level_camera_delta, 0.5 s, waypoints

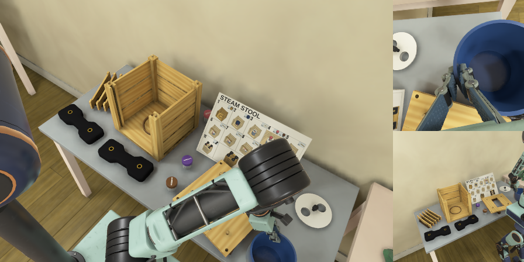R 328 967 339, 47 87 -15, -34 2 -94, 8. Base. Camera 1116, 5 78 63, 100 -6 0

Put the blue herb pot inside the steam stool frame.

R354490522499543501492
